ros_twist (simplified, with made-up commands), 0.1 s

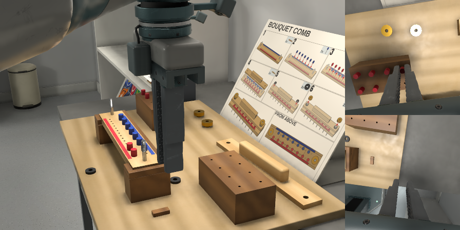R 453 -431 184, 0 0 -100, -2 -100 0, 18. L 643 66 99, 0 0 -100, -2 -100 0, 11. Camera 273 -921 441, 33 88 -35, 93 -37 -3

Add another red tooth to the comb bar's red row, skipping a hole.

right_twist: {linear: {x: 0.000, y: 0.000, z: 0.000}, angular: {x: 0.00, y: 0.00, z: 0.00}}
right_gripper: {position: 0.018}
left_twist: {linear: {x: -0.011, y: -0.012, z: 0.231}, angular: {x: 0.00, y: 0.00, z: 0.00}}
left_gripper: {position: 0.000}
